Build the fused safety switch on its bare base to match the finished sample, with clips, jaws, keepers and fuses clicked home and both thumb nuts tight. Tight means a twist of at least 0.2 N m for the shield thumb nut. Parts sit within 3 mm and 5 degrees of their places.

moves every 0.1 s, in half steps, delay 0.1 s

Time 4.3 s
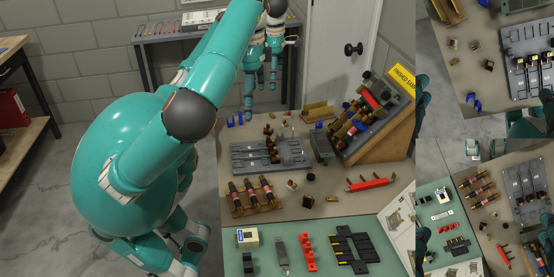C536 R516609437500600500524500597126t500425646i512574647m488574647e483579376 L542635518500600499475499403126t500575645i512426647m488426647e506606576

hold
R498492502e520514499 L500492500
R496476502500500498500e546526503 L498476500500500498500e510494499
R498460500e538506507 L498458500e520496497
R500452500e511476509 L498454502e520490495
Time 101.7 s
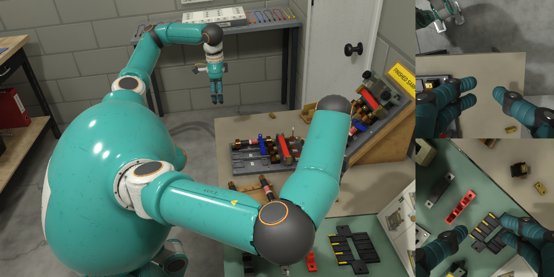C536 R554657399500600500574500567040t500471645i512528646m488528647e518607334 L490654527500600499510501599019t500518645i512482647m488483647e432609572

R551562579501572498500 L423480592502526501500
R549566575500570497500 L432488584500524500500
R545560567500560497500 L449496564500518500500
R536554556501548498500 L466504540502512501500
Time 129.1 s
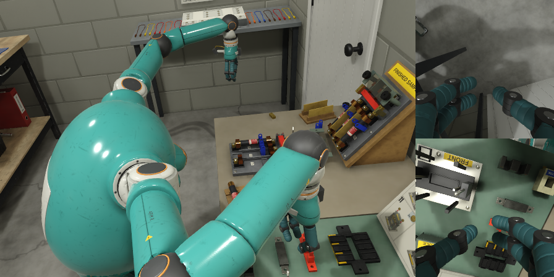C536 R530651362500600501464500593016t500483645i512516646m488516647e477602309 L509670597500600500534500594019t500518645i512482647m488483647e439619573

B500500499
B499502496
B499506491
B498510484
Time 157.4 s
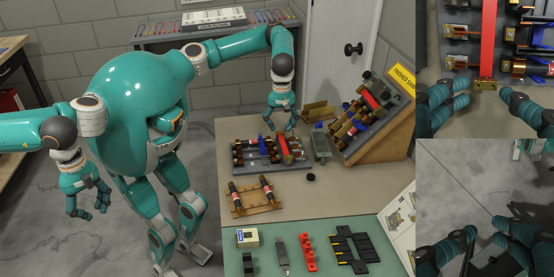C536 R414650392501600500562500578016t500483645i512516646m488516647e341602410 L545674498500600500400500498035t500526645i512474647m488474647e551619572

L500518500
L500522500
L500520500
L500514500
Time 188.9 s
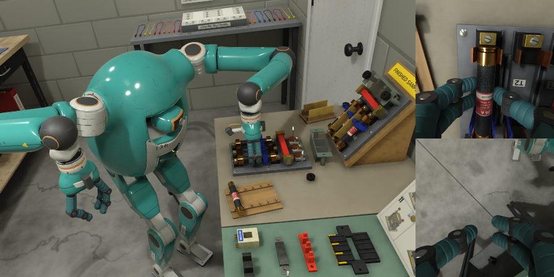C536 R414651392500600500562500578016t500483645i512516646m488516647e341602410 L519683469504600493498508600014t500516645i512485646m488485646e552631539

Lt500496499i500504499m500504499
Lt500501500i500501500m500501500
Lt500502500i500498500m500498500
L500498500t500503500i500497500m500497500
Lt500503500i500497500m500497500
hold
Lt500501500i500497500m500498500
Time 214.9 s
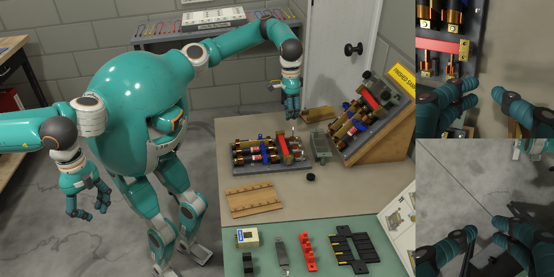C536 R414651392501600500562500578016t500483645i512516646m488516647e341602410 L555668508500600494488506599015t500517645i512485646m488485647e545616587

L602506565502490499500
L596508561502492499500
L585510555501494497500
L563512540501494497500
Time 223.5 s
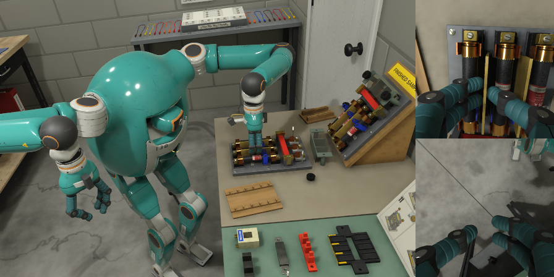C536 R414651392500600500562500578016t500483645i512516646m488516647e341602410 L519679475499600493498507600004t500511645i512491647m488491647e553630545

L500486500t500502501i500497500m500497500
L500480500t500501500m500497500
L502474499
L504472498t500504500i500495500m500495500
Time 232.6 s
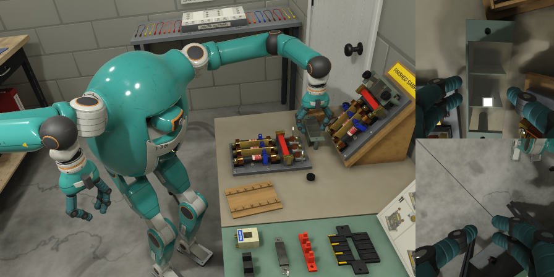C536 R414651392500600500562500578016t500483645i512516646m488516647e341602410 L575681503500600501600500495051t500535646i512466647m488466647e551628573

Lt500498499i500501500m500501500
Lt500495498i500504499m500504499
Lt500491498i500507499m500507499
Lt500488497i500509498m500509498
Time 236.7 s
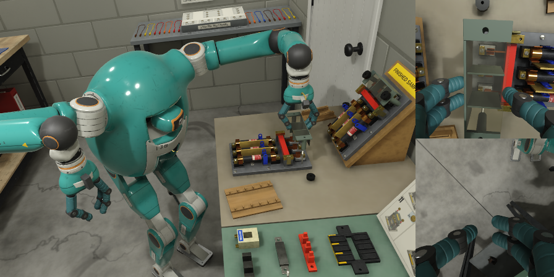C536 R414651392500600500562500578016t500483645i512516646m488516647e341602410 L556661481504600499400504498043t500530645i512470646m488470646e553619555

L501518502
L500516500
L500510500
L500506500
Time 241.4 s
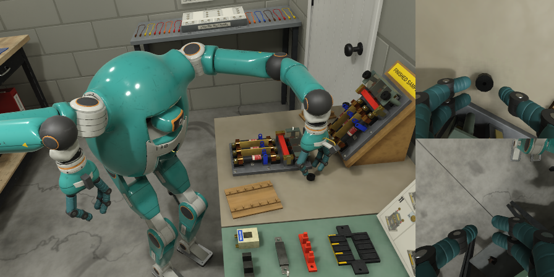C536 R414651392501600500562500578016t500483645i512516646m488516647e341602410 L561681449500600499414500449033t500526645i512475646m488476647e547629522

L498532501503502501500
L500536500
L500528500
L500514500
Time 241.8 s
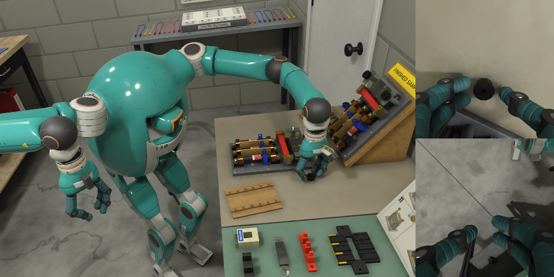C536 R414651392500600500562500578016t500483645i512516646m488516647e341602410 L561688449500600501413500450033t500526645i512475647m488476647e547633522

L500506500
hold
hold
Lt500496500i500504500m500504500
Lt500489500i500511500m500511500
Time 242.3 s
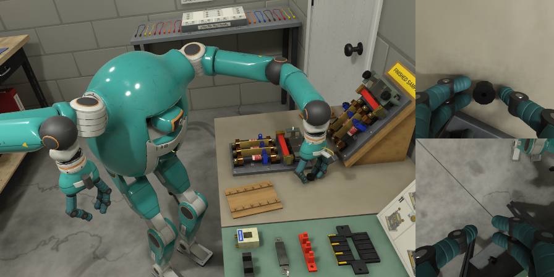C536 R414651392501600500562500578016t500483645i512516646m488516647e341602410 L561689449500600501413500450033t500526645i512475646m488476647e547634522

Lt500497499i500502499m500503499
Lt500494498i500505498m500506498
Lt500493497i500506498m500506498
Li500506499
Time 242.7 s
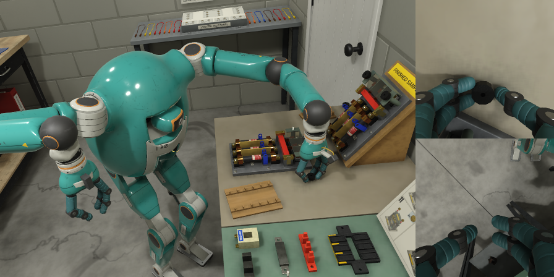C536 R414651392500600500562500578016t500483645i512516646m488516647e341602410 L561689449500600501413500450022t500520645i512481646m488481646e547634522

hold
hold
L500480500
L499458503500498500500
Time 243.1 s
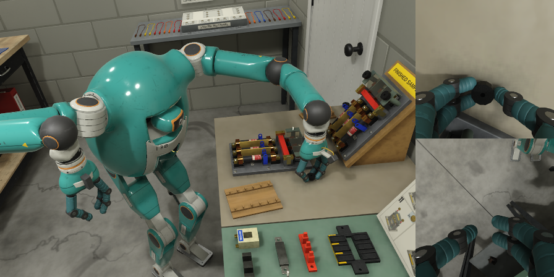C536 R414651392500600500562500578016t500483645i512516646m488516647e341602410 L561689449500600501413500450019t500518644i512482646m488483646e547634522

L498430512497486499500
L497416523499470498500e510454524
L494418535500450500500e512454532
L491436545500436500500e513468540
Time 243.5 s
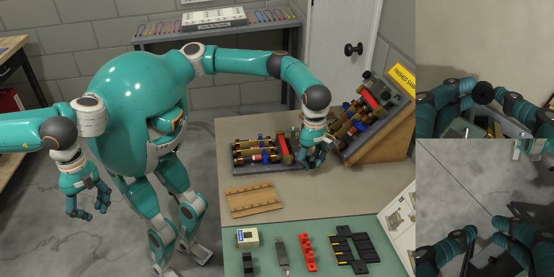C536 R414651392500600500562500578016t500483645i512516646m488516647e342602410 L560676451500600500419500441019t500518644i512482646m488483646e548627525

L490458548500434500500e514480546
L491480545500438500500
L495498533501452502500
L495506519501470502500
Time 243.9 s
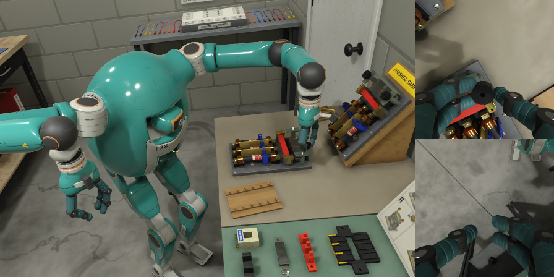C536 R414651392500600500562500578016t500483645i512516646m488516647e342602410 L558666461501600499454500411019t500518644i512482646m488483646e551622534

L497506508500486500500
hold
hold
L499514503
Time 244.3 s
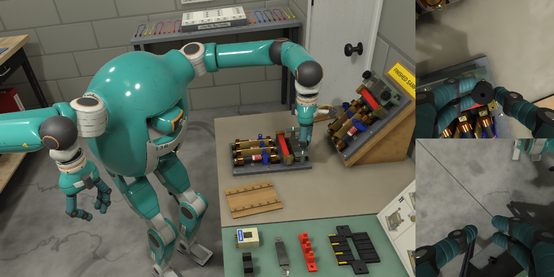C536 R414651392501600500562500578016t500483645i512516646m488516647e341602410 L557667464501600499467499406019t500518644i512482646m488483646e552623537

L499526503
L499530503
L500526500
L500520500
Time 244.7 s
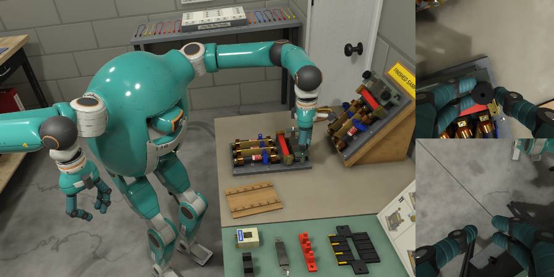C536 R414651392500600500562500578016t500483645i512516646m488516647e342602410 L557671464500600499467500406019t500518644i512482646m488483646e552625538

L500516500
Lt500496499m500503499
Lt500497500i500504499
Lt500496499
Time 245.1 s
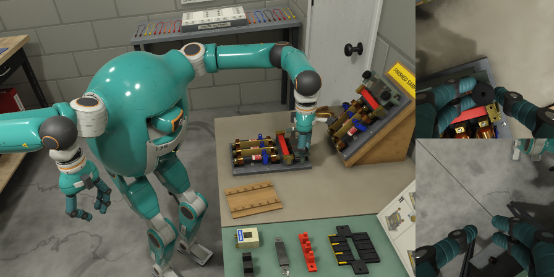C536 R414651392501600500562500578016t500483645i512516646m488516647e341602410 L557674464500600499467500406019t500518644i512482646m488483646e552626538

Lt500494499i500505499
L501502502500508500500t500492497i500506498m500505498
L501502502500544500500t500487495i500510496m500508497
L500502500500586500500t500486495m500509497
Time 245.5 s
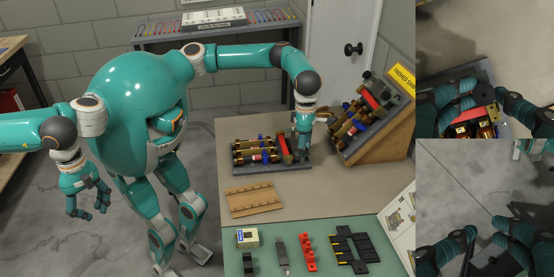C536 R414651392501600500562500578016t500483645i512516646m488516647e341602410 L557674464500600499466500406019t500519645i512483646m488484646e552626538

L498500501500610500500t500486495i500510497e500496500
L499500503500618500500
L499500503500620500500
L499502503500622500500i500511496
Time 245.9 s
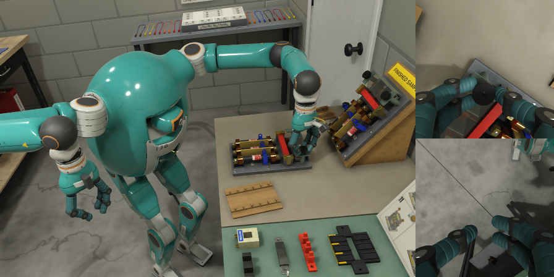C536 R414651392501600500562500578016t500483645i512516646m488516647e341602410 L557674464500600499411500454017t500518645i512483646m488485646e552626538

L498502505500622500500e501498502
L500500504500622500500
L500500504500622500500
L500500504502620499500
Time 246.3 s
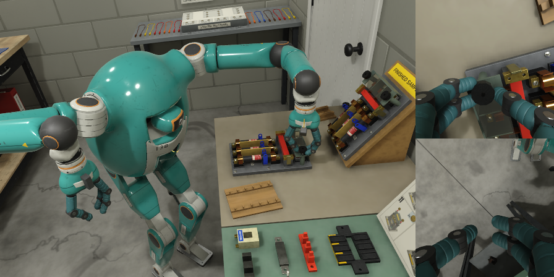C536 R414651392501600500562500578016t500483645i512516646m488516647e341602410 L557674465500600499409501541017t500517645i512482646m488484646e552626539

L502500504502620499500e500496500
L502500504501622502500
L502500504501622502500
L502502504500620500500t500489496i500513496m500511496
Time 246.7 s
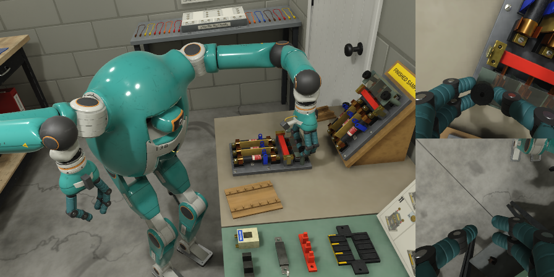C536 R414651392500600500562500578016t500483645i512516646m488516647e342602410 L557674465500600499474501597017t500516645i512481646m488483646e552626539

L502502504500620500500
L502500504502622499500e500496500
L503500503502622499500
L503500503500620500500
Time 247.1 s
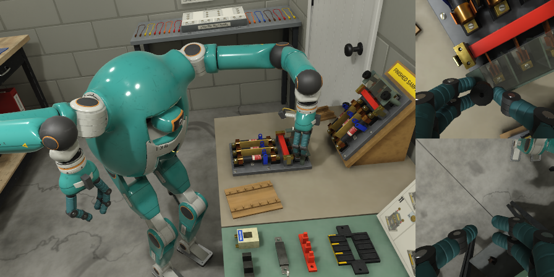C536 R414651392500600500562500578016t500483645i512516646m488516647e341602410 L558674465500600499559501581017t500516645i512481646m488483646e552627539

L502502504500620500500
L501502502502622499500e499496498
L503502501502622499500
L503502501500620500500
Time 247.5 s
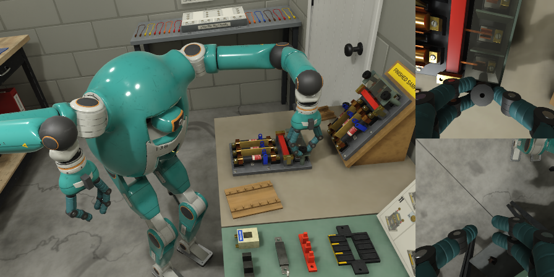C536 R414651392501600500562500578016t500483645i512516646m488516647e341602410 L558674464500600499600500504017t500517645i512482646m488483646e552627538

L502502504500620500500
L502502504500620500500t500491497i500510497m500508497e500498500
L501502502502616499500t500497499i500503499m500503499
L503502501500604500500t500501500i500499500m500499500
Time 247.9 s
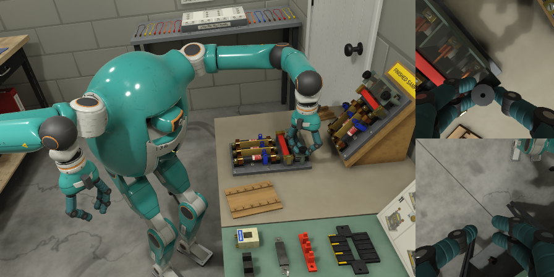C536 R414651392501600500562500578016t500483645i512516646m488516647e341602410 L557674464500600499566499425017t500517645i512482646m488484646e552627538

L503502503500564500500t500501499i500497500m500497500
L503502503500524500500t500502500i500496500m500496500
Lt500503500i500496500m500496500
Li500498500
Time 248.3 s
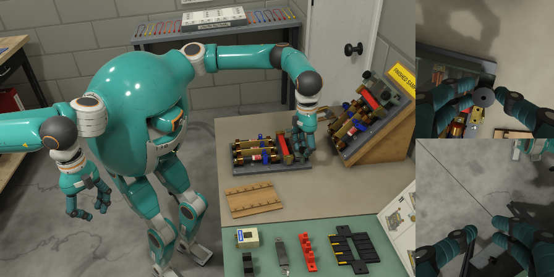C536 R414651392500600500562500578016t500483645i512516646m488516647e342602410 L558674464500600499522499402022t500520645i512480646m488481646e552627538

L500500500500492500500m500498500
L500500500500450500500t500502500
L501500502500408500500i500499500m500499500e501494502
L499500503500386500500t500502500m500499500
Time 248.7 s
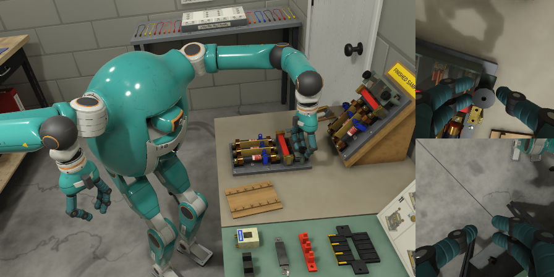C536 R414651392500600500562500578016t500483645i512516646m488516647e342602410 L558674464500600500536500407028t500523645i512478646m488478646e552628538

L500498504500380500500
L500498504500378500500
L500500504500378500500
L499500503500380500500e501494502
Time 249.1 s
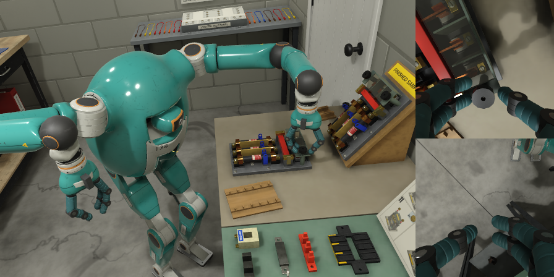C536 R414651392500600500562500578016t500483645i512516646m488516647e342602410 L558674465500600499590500456030t500524645i512477646m488477646e552627539

L496500502500380500500
L496498502500380500500
L496500502500378500500
L496500500500378500500e499496498
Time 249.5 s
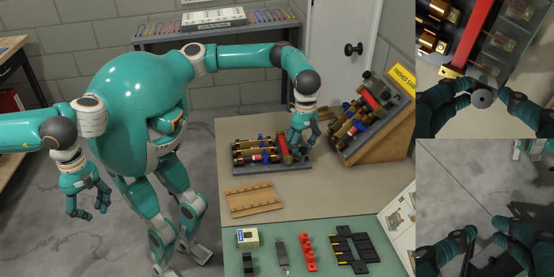C536 R414651392500600500562500578016t500483645i512516646m488516647e342602410 L557674466501600499585500552031t500524645i512477646m488477646e552627540

L496502500501380502500
L497500497500380500500
L497502497500378500500
L498498496500378500500e499496498
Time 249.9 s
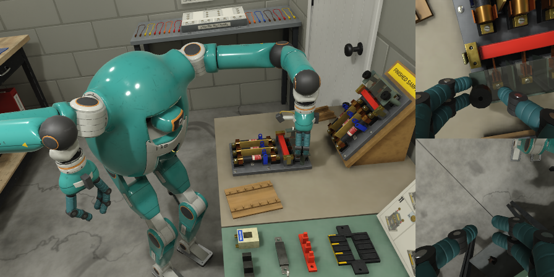C536 R414651392501600500562500578016t500483645i512516646m488516647e341602410 L556674465500600500513500599031t500524645i512477646m488477647e552627539

L499500498500380500500
L499498498500380500500
L498500496500378500500
L500500496500378500500e499496498
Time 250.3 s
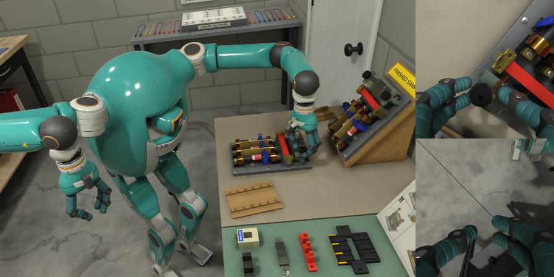C536 R414651392501600500562500578016t500483645i512516646m488516647e341602410 L556674465500600500431500572031t500524645i512477646m488477647e552627539

L503500497500380500500
L503498497500380500500
L503500497500378500500
L504502498500378500500e500496500
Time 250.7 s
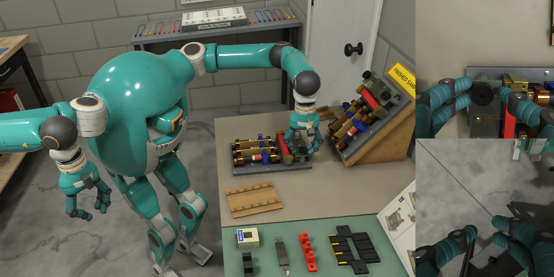C536 R414651392500600500562500578016t500483645i512516646m488516647e341602410 L556674464500600500400500491031t500524645i512477646m488477647e552627538

L502500499500380500500t500496500i500503500m500504500
L503498501500380500500t500495500i500504500m500505500
L504500500500388500500t500495500
L503500501500428500500t500495500i500504500m500505500
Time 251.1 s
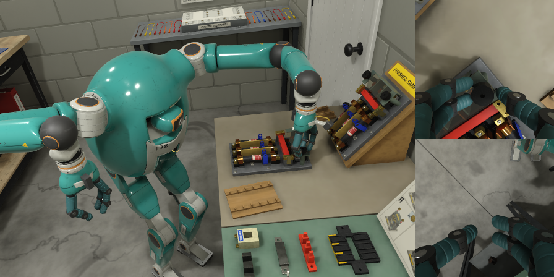C536 R414651392500600500562500578016t500483645i512516646m488516647e341602410 L557674464500600499444499417026t500522645i512479646m488479647e552626538

L499500503500480500500t500499500i500504500m500505500
L496500502500544500500t500501500m500501500e501494502
L496502502500594500500i500504501m500499500
L498500501499616498500t500496499i500501500m500502499
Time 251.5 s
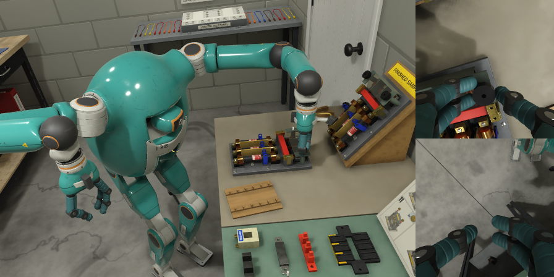C536 R414651392500600500562500578016t500483645i512516646m488516647e342602410 L557674464500600499460499408021t500521646i512482646m488483647e552626538

L498500501500620500500t500490497i500506498m500507498
L498500501500620500500t500485495i500509496m500512496e500498500
L498500501500622500500t500487495i500509496
L499500503500622500500i500510496
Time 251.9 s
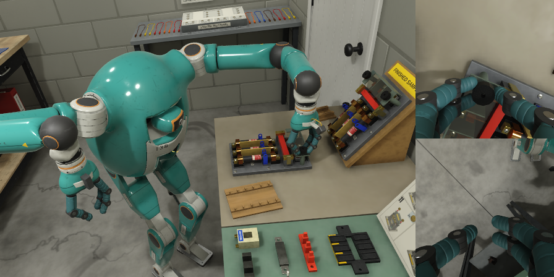C536 R414651392501600500562500578016t500483645i512516646m488516647e341602410 L557674464500600500404500471017t500518645i512483646m488483646e552627538

L499500503500622500500t500488495m500511496
L499500503500622500500e500496504
L499500503500620500500t500487495m500512496
L499500503500620500500t500486495i500511496m500513496
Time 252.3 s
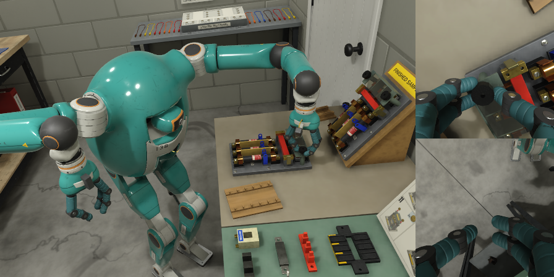C536 R414651392500600500562500578016t500483645i512516646m488516647e341602410 L557674465501600499418501557017t500517645i512483646m488484646e552627539

L499500503501620502500
L499500503501622502500m500513495
L499500503500622500500i500512496m500514495e501496502
L499500503500622500500
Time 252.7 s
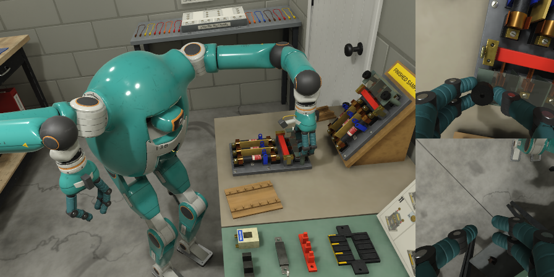C536 R414651392500600500562500578016t500483645i512516646m488516647e341602410 L557674465500600499492501600016t500516645i512483646m488483647e552627539

L499500503502622499500
L499500503502622499500
L499500503501620502500
L499500503501620502500e500496500
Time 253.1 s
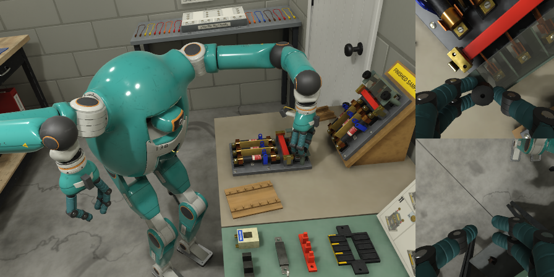C536 R414651392500600500562500578016t500483645i512516646m488516647e341602410 L558674465501600499573500568016t500517645i512484646m488483647e552627539

L499500503502622499500
L499500503502622499500
L499500503500620500500
L501500502500620500500t500486494i500510497
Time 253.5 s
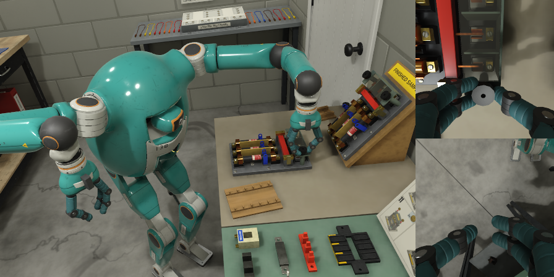C536 R414651392500600500562500578016t500483645i512516646m488516647e341602410 L557674464500600499599499486016t500517646i512484646m488484646e552627538

L501500502502622499500t500489496i500507498m500509497e499496498
L501500502502622499500t500496499i500502499m500503499
L501500502500612500500t500501500i500499500m500499500
L501502502500570500500t500502500i500498500m500498500
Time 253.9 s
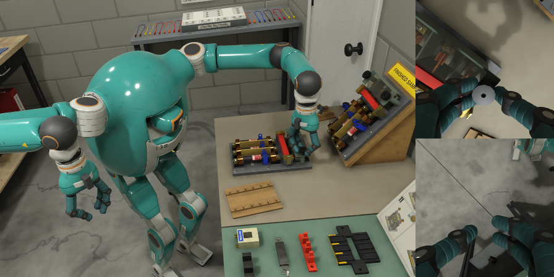C536 R414651392501600500562500578016t500483645i512516646m488516647e341602410 L557674464500600499551499414017t500518646i512484647m488484647e552627538

L501502502500526500500t500503500i500497500m500497500
Lt500503500i500496500m500496500
Lt500505500i500495500m500494500
Lt500504499i500496500
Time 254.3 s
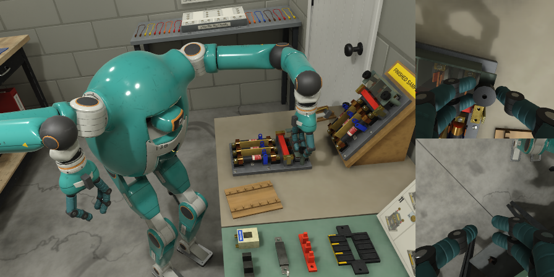C536 R414651392500600500562500578016t500483645i512516646m488516647e341602410 L557674464500600499521499402024t500522646i512481647m488481647e552628538

Lt500502499m500496500
L500500500500486500500m500497500
L501500502500442500500i500499500m500499500
L501500502500402500500e501494502
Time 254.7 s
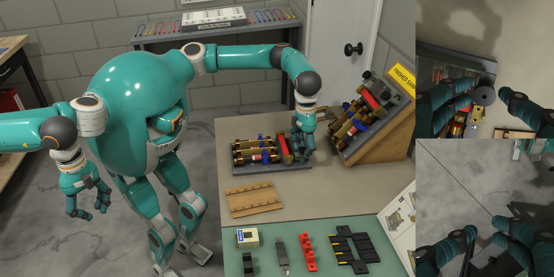C536 R414651392500600500562500578016t500483645i512516646m488516647e341602410 L557674464500600499525499403032t500525645i512477647m488476647e552628538

L501500502500384500500m500501500
L501500502500380500500
L501500502500378500500
L499500503500378500500e501496502
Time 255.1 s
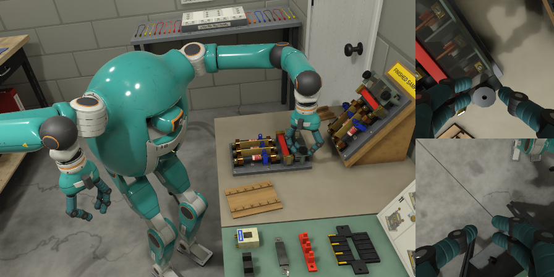C536 R414651392500600500562500578016t500483645i512516646m488516647e341602410 L557674465500600499587499450032t500525645i512477647m488476647e552627539

L499500503500380500500
L499500503500380500500
L498500501501380502500
L496500502501378502500e500496500
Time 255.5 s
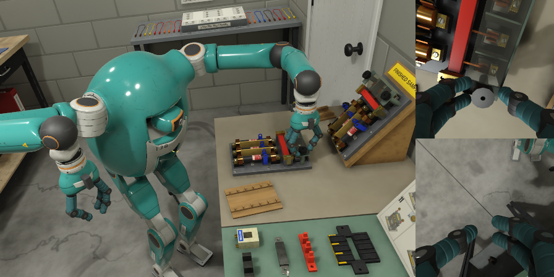C536 R414651392500600500562500578016t500483645i512516646m488516647e341602410 L557674465501600499597500526031t500525645i512477647m488476647e552627539

L498500501500378500500
L497498499500380500500
L497500499500380500500
L497500499500378500500e499496498
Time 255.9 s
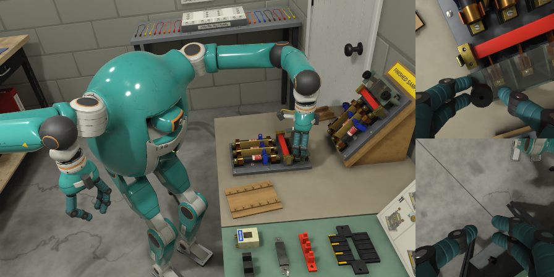C536 R414651392501600500562500578016t500483645i512516646m488516647e341602410 L557674465500600499530501595031t500525645i512477647m488476647e552627539

L497500499500378500500
L499500498500380500500
L499502498500380500500
L501500497500378500500e500496500
